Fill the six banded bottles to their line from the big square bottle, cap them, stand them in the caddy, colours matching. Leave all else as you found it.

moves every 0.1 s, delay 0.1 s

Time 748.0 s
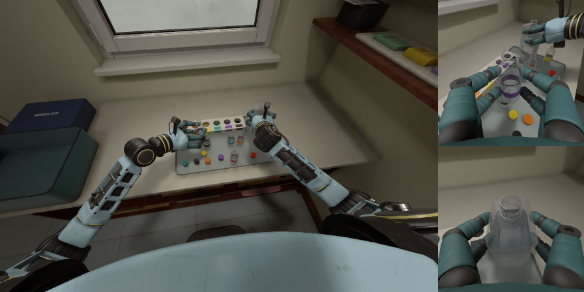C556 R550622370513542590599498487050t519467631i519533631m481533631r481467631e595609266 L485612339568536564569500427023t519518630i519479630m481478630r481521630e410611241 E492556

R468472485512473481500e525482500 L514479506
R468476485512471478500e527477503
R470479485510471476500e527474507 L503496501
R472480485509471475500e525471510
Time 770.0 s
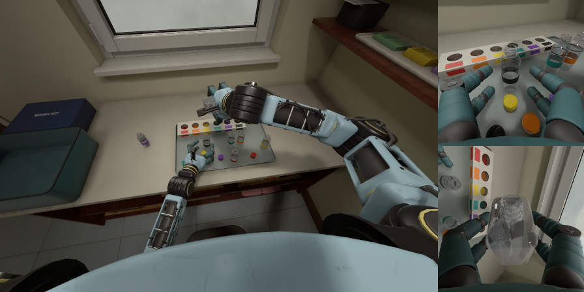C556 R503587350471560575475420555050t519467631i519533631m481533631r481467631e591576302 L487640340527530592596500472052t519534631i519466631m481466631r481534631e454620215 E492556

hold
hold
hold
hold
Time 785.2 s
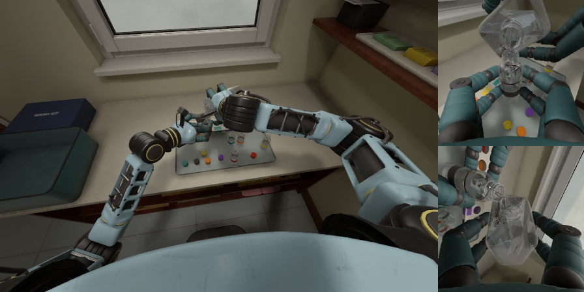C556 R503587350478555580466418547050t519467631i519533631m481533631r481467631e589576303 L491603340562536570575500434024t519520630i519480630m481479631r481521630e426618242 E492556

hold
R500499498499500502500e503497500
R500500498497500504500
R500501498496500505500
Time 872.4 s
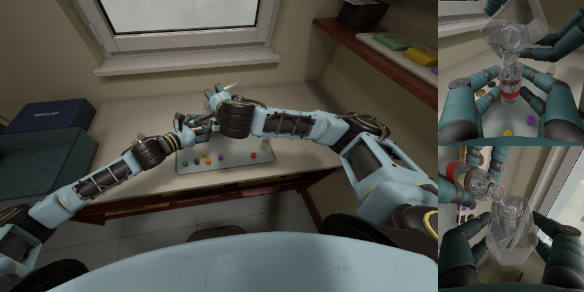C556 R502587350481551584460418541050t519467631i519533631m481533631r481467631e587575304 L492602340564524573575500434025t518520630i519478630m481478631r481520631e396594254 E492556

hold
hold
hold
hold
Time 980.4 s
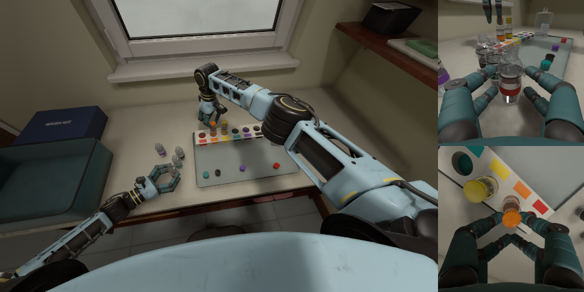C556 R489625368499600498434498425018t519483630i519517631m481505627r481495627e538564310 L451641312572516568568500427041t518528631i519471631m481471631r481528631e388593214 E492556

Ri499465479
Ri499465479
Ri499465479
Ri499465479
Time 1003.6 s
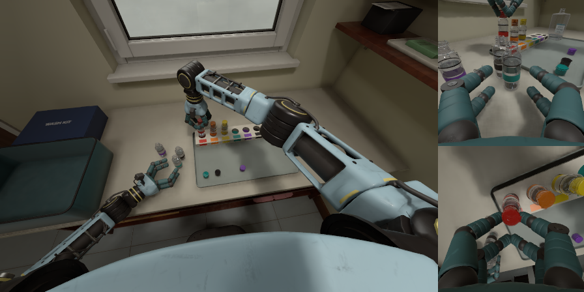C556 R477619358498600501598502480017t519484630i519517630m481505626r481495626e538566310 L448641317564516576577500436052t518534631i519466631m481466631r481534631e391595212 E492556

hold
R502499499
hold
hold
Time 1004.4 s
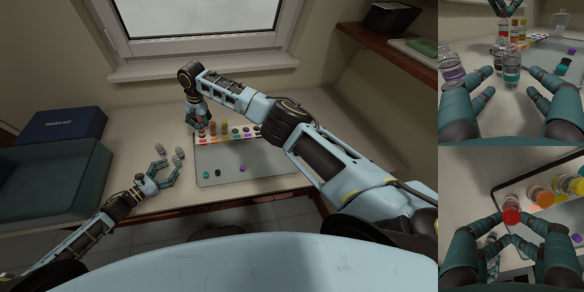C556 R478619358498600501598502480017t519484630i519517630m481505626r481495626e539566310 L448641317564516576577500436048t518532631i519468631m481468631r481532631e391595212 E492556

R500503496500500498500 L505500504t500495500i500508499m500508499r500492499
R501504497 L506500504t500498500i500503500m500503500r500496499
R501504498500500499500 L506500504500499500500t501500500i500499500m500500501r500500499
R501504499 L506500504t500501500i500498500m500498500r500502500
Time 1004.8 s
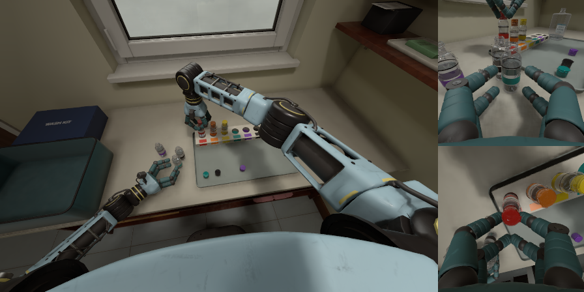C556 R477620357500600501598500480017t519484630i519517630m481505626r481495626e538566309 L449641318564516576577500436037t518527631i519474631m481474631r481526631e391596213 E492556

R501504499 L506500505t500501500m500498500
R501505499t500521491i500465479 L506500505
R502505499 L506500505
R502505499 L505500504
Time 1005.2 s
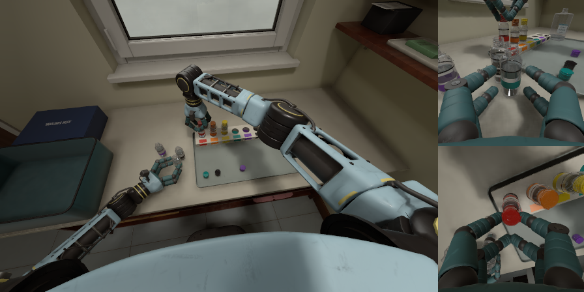C556 R477622358501600500598499480017t519483630i519517630m481505626r481495626e537567309 L451641320563516576577500436040t519528631i519472631m481472631r481528631e392598214 E492556

R502504499 L505500504
R501504498 L506500504
R501504498 L506500505
R501504499 L505500504
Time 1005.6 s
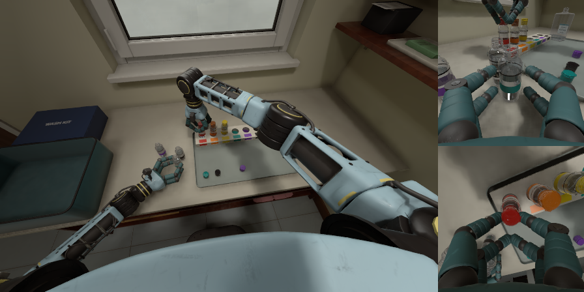C556 R477624357501600500598499480017t518483630i519517630m481505626r481495626e537567309 L453641322563516576577500436040t519528631i519472631m481471631r481528631e393599216 E492556

R501505499
R501504499
hold
hold
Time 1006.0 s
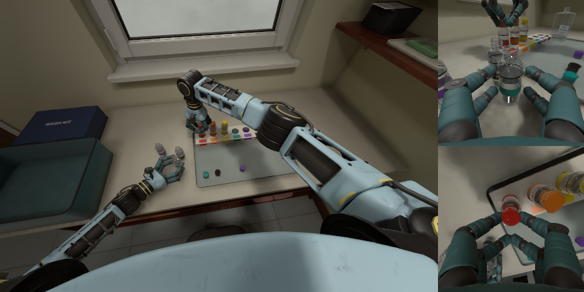C556 R477625357501600501598499480017t518483630i519517630m481505626r481495626e536568308 L454642323563516576577500436040t519528631i519472631m481471631r481528631e393600217 E492556

R501499499
hold
hold
hold
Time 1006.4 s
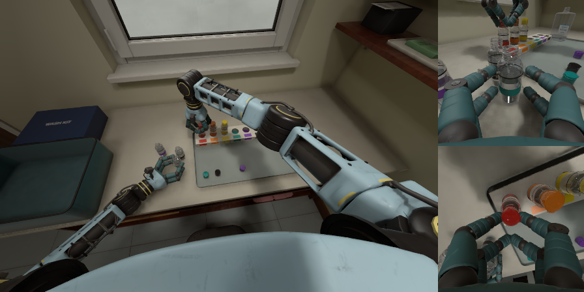C556 R477625357501600501598499480017t518483630i519517630m481505626r481495626e536568309 L454642323563516576577500436040t519528631i519472631m481471631r481528631e393600217 E492556

hold
hold
Rt500511496i500481492m500490494r500511494 Lt500495500i500505500m500505500r500495500
R501499499t499500500i500500499m500501500r500501500
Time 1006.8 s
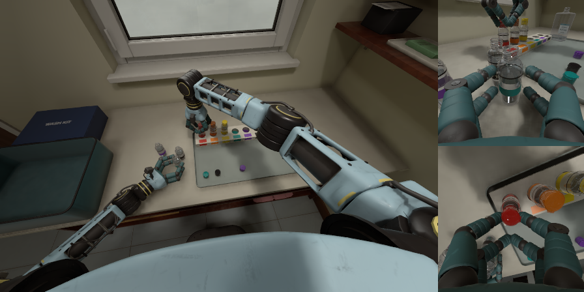C556 R477625357501600500598499480017t518483630i519517630m481505626r481495626e536568309 L454641323563516576577500436040t519528631i519472631m481471631r481528631e393600217 E492556

R501498499t500498500i500502500m500502500r500498500 Lt500495500m500505500
R501496499t500496500i500504500m500504500r500496500 Lt500495500i500505500m500505500r500496500
R502487498t501492500i500507500m500512502r500488502 Lt500495500m500505500r500496500
R502478496500498500500t500491500i500508500m500515503r500485503 Lt500497499i500504499m500505499r500496499
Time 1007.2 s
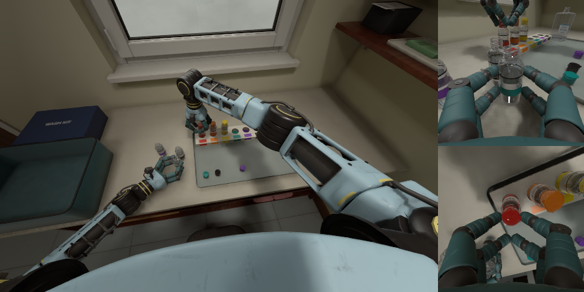C556 R477624357501600500598499480025t518480630i519520630m481508627r481492627e536568309 L454642323563516576577500436030t519523631i519476631m481476631r481524631e393600217 E492556

R504474486500486500500t500495501i500506501m500514504r500486504 Lt500491497i500514495m500514495r500486495
R507476475500470500500i500502501m500510503r500490503 L501498499t500485494i500524490m500524490r500477491
R509483466499452500500m500506502r500494502 L499489496t500484494i500526489m500526489r500475490
R510490461499439500500m500504501r500496501e530503505 L499479492500503500500i500525490
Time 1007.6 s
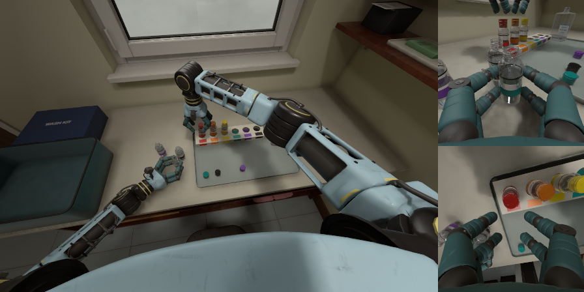C556 R478616352501600501600499501038t518473631i519527631m481523631r481477631e541567310 L454641323563516576577500436026t519521630i519478630m481478630r481522630e393600217 E492556

R510495461499432500500e527501504 L503476487499515501500m500524490
R510498463499429499500 L508479484499526502500
R509500466498428499500r500499500 L511487484498530503500
R509501467498428499500 L510493485498526503500
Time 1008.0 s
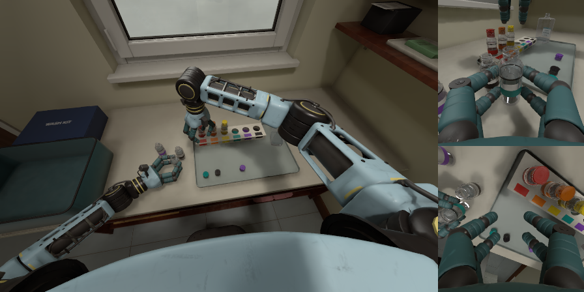C556 R481614340500600502570499571037t518473631i519526631m481526631r481474631e551568312 L455634319576517563564500423026t519520630i519479630m481479630r481521630e385592221 E492556

R509503468498428500500 L507497489498518502500
R508505468499428500500e515498501
R508510469499428500500e514499500
R507515471499428500500e511499500
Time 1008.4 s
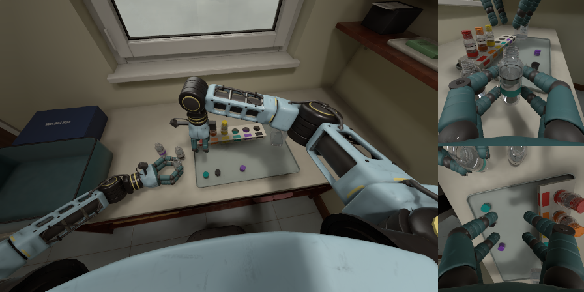C556 R483615330500600501504499600037t518473631i519526631m481526631r481474631e557568311 L458633315586520547548499413026t519520630i519479630m481479630r481521630e381586228 E492556

R507522474499428499500
R506528478499429500500
R505535482499433500500
R504539485499441500500
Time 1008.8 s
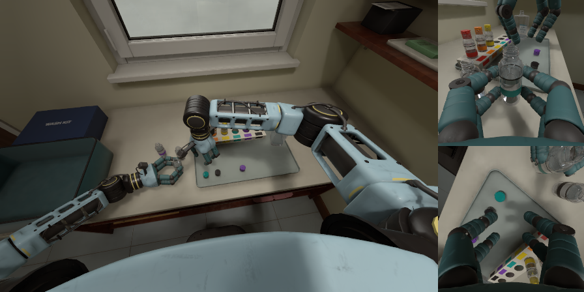C556 R485624321500600500421500561037t518473631i519526631m481526631r481474631e561569311 L458633315586520547548499412026t519520630i519479630m481479630r481521630e381586229 E492556

R503537488500459500500
R503530491500478500500
R502518495
hold
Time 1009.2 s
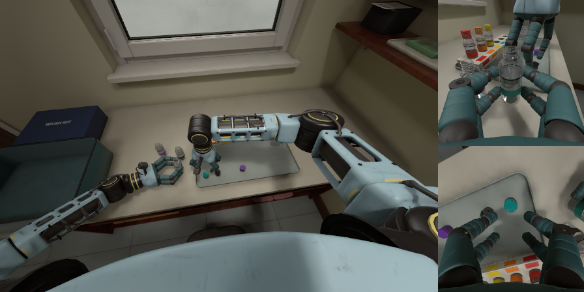C556 R486635317500600500402500520037t518473631i519526631m481526631r481474631e562573310 L458633315586520547548499412026t519520630i519479630m481479630r481521630e381586229 E492556

hold
R501500499
hold
hold
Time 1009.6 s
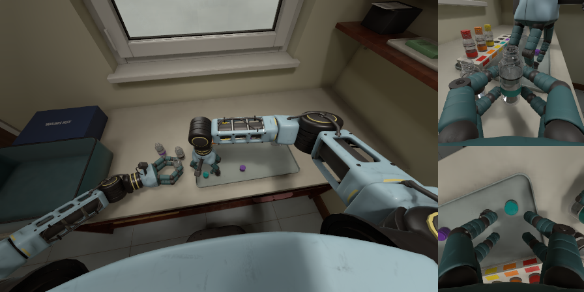C556 R486637317500600500402500519037t518473631i519526631m481526631r481474631e562574310 L458633315586520547548499412026t519520630i519479630m481479630r481521630e381586229 E492556

R501509499
R501519499
R501524499
R501522499
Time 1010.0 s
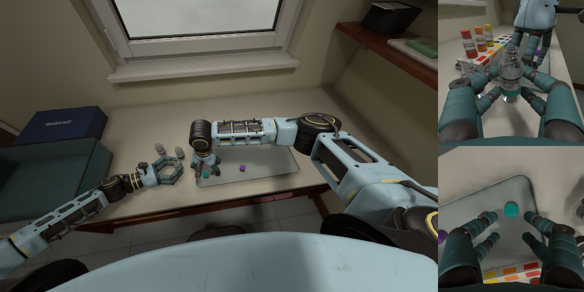C556 R486641317500600500402500519037t518473631i519526631m481526631r481474631e562575309 L458633315586520547548499412026t519520630i519479630m481479630r481521630e381586229 E492556

R501514499
R501507499
hold
hold
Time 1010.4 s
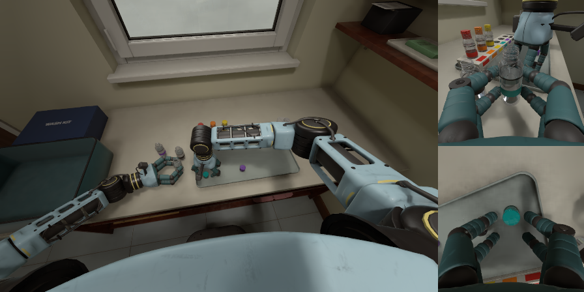C556 R486646317500600500402500519037t518473631i519526631m481526631r481474631e561578308 L458633315586520547548499412026t519520630i519479630m481479630r481521630e381586229 E492556

hold
Rt500512500i500487500m500488500r500512500
R501500499
Rt500513500i500488500m500488500r500512500
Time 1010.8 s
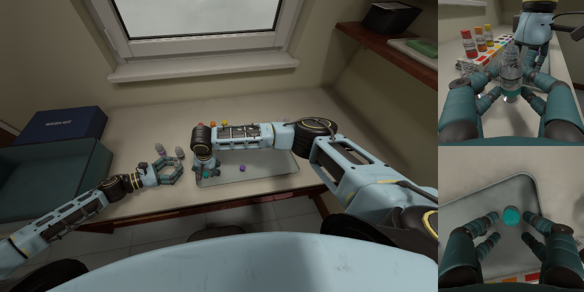C556 R486646317500600500402500519027t518479631i519521632m481522631r481478631e561578308 L458633315586520547548499412026t519520630i519479630m481479630r481521630e381586229 E492556

Rt500506498i500489496m500490497r500510497
Rt500514493i500476488m500480490r500520490
Rt500519490i500468482m500475485r500525485
R501500500t500518491i500472485m500483489r500517489
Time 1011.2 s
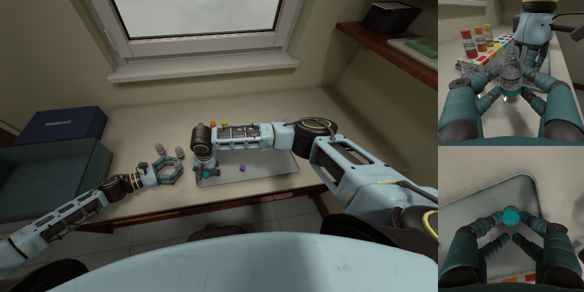C556 R486646317500600500402500519019t518483631i519517631m481506627r481494627e561578308 L458633315586520547548499412026t519520630i519479630m481479630r481521630e381586229 E492556

R501501500t500522491i500468483m500482490r500518490
Rt500523490i500466481m500480489r500520489
R501501499t500524489i500464479m500479487r500521487
R501493499500498500500e500493503
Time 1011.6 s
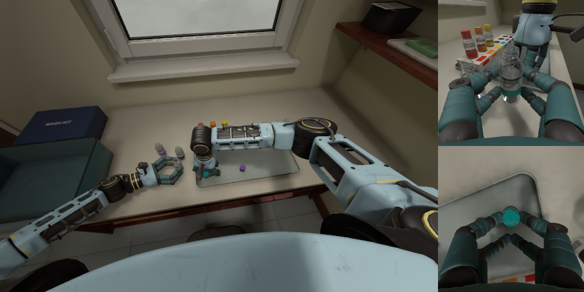C556 R486646317500600500402500519018t518483630i519517631m481505627r481495627e561578308 L458633315586520547548499412026t519520630i519479630m481479630r481521630e381586229 E492556

R500480499500495500500t500523489i500465480
R499463499500482500500m500480487r500520487 L506499500
R499447499500463500500 L515499501
R499440498500447500500 L525499503501500500500
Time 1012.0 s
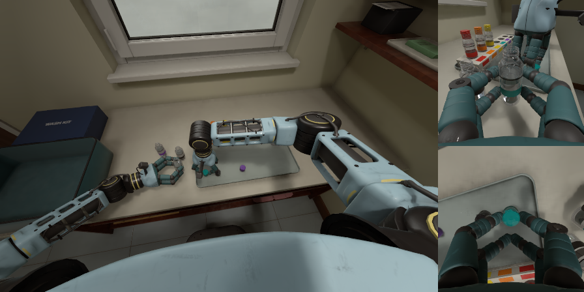C556 R486638317500600500400500507018t518483630i519517631m481505627r481495627e561574309 L459633315586520546548499412026t519520630i519479630m481479630r481521630e381586229 E492556

R500441498500437500500t500522490i500466481m500480488r500520488 L531499504
R499446499500433500500 L531500504
R499450499500432500500 L527499503
R499452498500431500500e496470505 L518499502
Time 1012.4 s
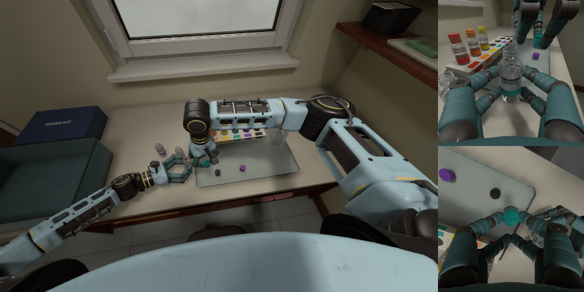C556 R485619317500600500421500439018t518483630i519517631m481505627r481495627e562564312 L468633317586519547548500412026t519520630i519479630m481479630r481521630e383590232 E492556

R499453498500431500500 L510499500
R496455498500432499500
R492457497500433499500
R486464496500437500500
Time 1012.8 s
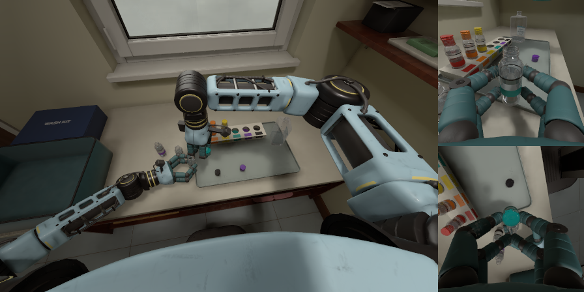C556 R484602316500600500490500401018t518483630i519517631m481505627r481495627e561554314 L472632317586519547548500412026t519520630i519479630m481479630r481521630e384591234 E492556

R479475494500443500500
R475494493500446500500e474494500
R474514493500446500500 Lt500486495i500523491r500475489
R479532494500448501500
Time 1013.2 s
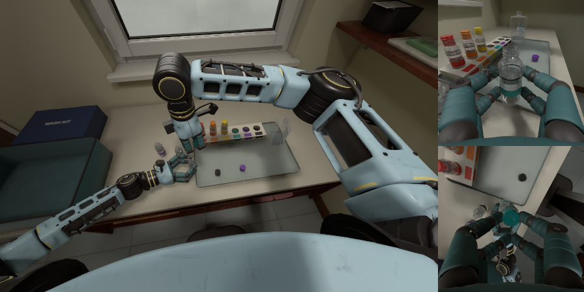C556 R477595315500600500555499417018t518483630i519517631m481505627r481495627e553550314 L472632317586519547548500412026t519520630i519479630m481479630r481521630e384591234 E492556

R486544495500452501500
R492545496501463501500
R496538497501477501500
R499526498
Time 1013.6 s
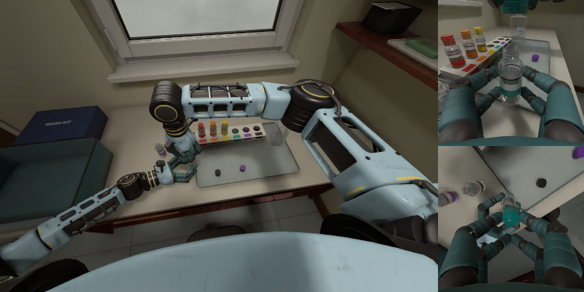C556 R471610313500600500590499456018t518483630i519517631m481505627r481495627e548556313 L472633317586519547548500412026t519520630i519479630m481479630r481521630e385591234 E492556

hold
R501505499
hold
hold
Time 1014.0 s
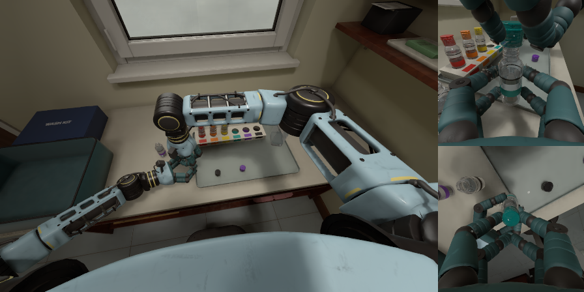C556 R471615313500600500592500461018t518483630i519517631m481505627r481495627e548559313 L472633317586519547548500412026t519520630i519479630m481479630r481521630e385591234 E492556

hold
R501500499
R500501498
R500502498
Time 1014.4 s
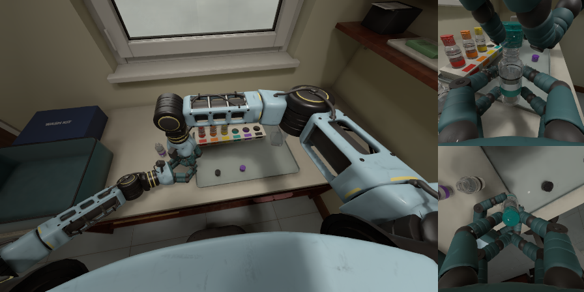C556 R471615313500600500592500461018t518483630i519517631m481505627r481495627e548559313 L472633317586519547548500412026t519520630i519479630m481479630r481521630e385591234 E492556

R500504498
R501505498
R501506499
R501506499
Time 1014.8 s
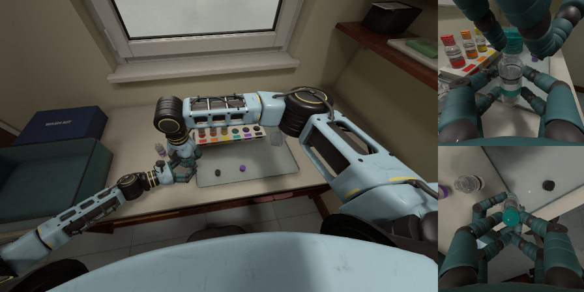C556 R470616313500600500592500461018t518483630i519517631m481505627r481495627e547560313 L472633317586519547548500412026t519520630i519479630m481479630r481521630e385591234 E492556

R501506499t500521491m500481488r500519488
R501505499
R502504499
R501504499
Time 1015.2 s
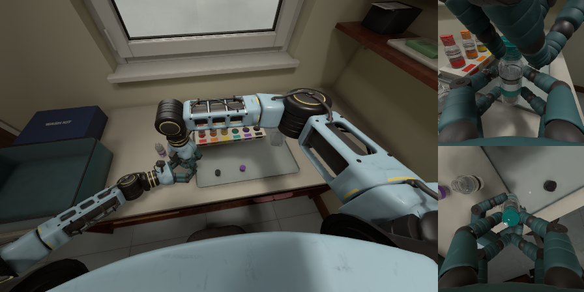C556 R470618313500600500592500461018t518483630i519517631m481505627r481495627e547560313 L472633317586519547548500412025t519521630i519479630m481479630r481521630e385591234 E492556

R501499499 L501499499
hold
hold
hold
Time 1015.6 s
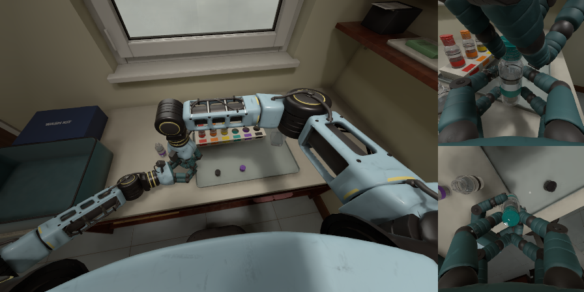C556 R470618313500600500592500461018t518483630i519517631m481505627r481495627e547561313 L472633317586519547548500412025t519520630i519479630m481479630r481521630e385591234 E492556

hold
hold
R500500500500514501500
R497500502500529501500
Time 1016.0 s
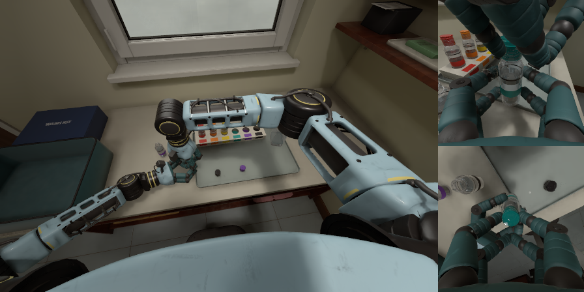C556 R470618313500600500592500460018t518483630i519517631m481505627r481495627e547561313 L472633317586519547548500412025t519520630i519479630m481479630r481521630e385591234 E492556

R495500505499547501500
R494500507499559500500
R495500509500567500500
R497500511500571500500e494505498
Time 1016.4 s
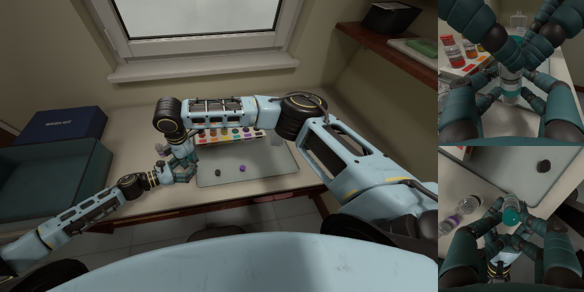C556 R469618314499600499565500424018t518483630i519517631m481505627r481495627e546562312 L472633317586519547548500412025t519520630i519479630m481479630r481521630e385591234 E492556

R499500511500572500500e497503499
R502500512500572500500e499504499
R504500511500572500500e502506499
R507500511500571500500e503505500
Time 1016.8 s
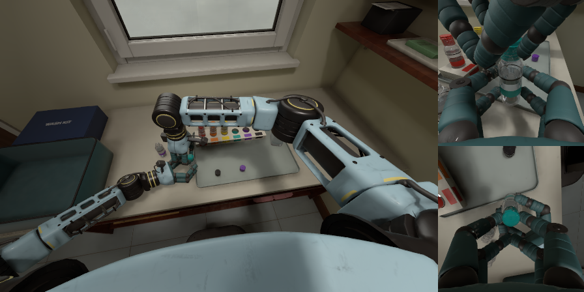C556 R468618319499600499476499403018t518483630i519517631m481505627r481495627e544564312 L472633317586519547548500412025t519520630i519479630m481479630r481521630e385591234 E492556

R509500509500571500500
R511500508500572500500
R513500505500572500500
R514500503500572500500r500519489
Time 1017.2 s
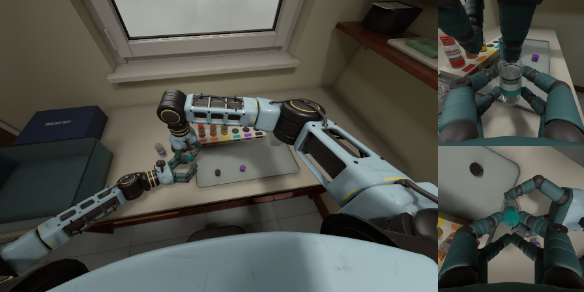C556 R470618322499600500411499454018t518483630i519517631m481505627r481495627e546566311 L472633317586519547548500412025t519520630i519479631m481479630r481521630e385591234 E492556

R514501500499571500500
R514500498499572500500e511508499
R513500494499572499500
R512500492500572499500
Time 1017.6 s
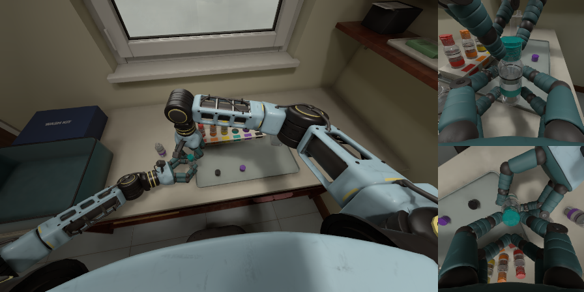C556 R475618322499600499407499536018t518483630i519517631m481505627r481495627e550569311 L472633317586520547547500412025t519520630i519479631m481479630r481521630e385591234 E492556

R510500490500571499500
R508500488499571500500
R506500488499572500500
R503501487499572500500e500515494
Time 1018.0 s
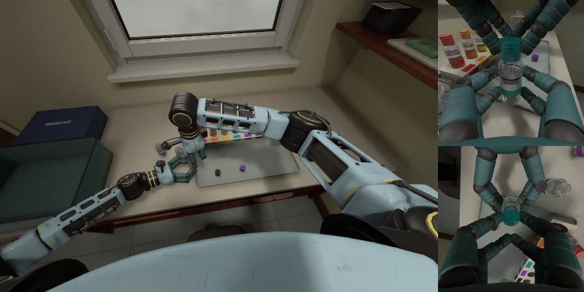C556 R477619319499600500465500594018t518483630i519517631m481505627r481495627e553574310 L472633317586520546547500412025t519520630i519479631m481479630r481521630e385591234 E492556

R501500487499572499500e499505498
R498500487500572500500e497502499
R495500488500572500500e494505497
R493500489500570500500e490510495
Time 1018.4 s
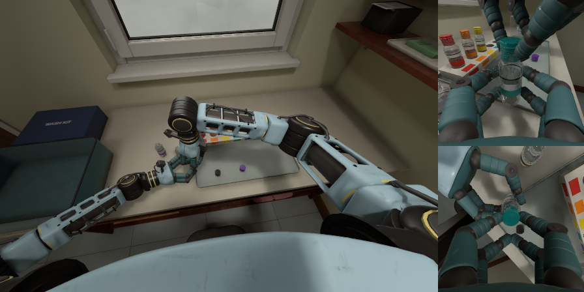C556 R477619315499600500548501588018t518483630i519517631m481505627r481495627e553577309 L472633317586520547547500412025t519520630i519479631m481479630r481521630e385591234 E492556

R493500492499562500500e489511494
R494500494499550500500
R497500496499532500500
hold
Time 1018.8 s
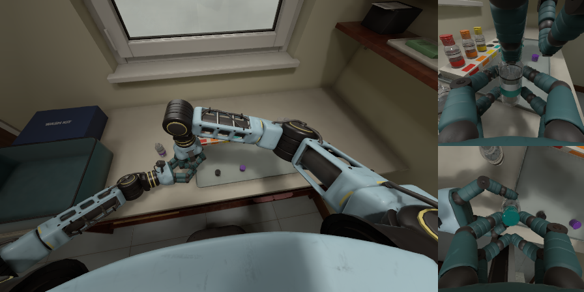C556 R474619313499600500593501537018t518483631i519517631m481505627r481495627e550580307 L472633317586520547547500412025t519521630i519479631m481479630r481521630e385591234 E492556

hold
hold
hold
R501500499500498500500t500516494i500473487m500486492r500514492
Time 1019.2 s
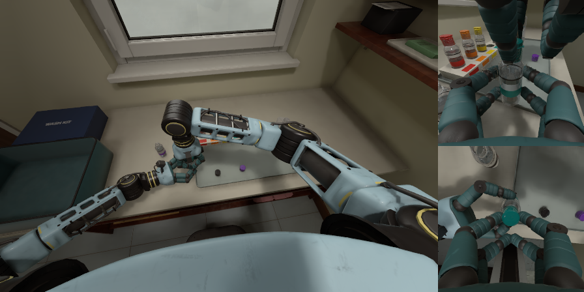C556 R474619313499600500596501529018t518483631i519517631m481505627r481495627e549581306 L472633317586519547547500412025t519521630i519479631m481479630r481521630e385591234 E492556

R502500500500495500500t500505499i500490497m500495498r500505498
R503500500500487500500t500499500i500501500m500501500r500499500
R505500501500477500500t500497500i500503500m500503500r500497500
R507500503501461500500t500496499i500505500m500505500r500495500
